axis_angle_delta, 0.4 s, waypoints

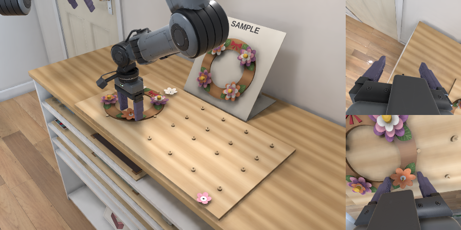R 134 -144 38, 0 0 -100, -30 -95 0, 73. L 508 380 222, 45 0 -89, 0 -100 0, 94. Base. Camera -539 -684 612, 72 40 -57, 49 -87 0

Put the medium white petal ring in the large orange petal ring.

right position: 0.1 0.0 1.5; gripper: 6.2
left position: 0.0 0.0 0.0
base: 0.0 0.0 0.0
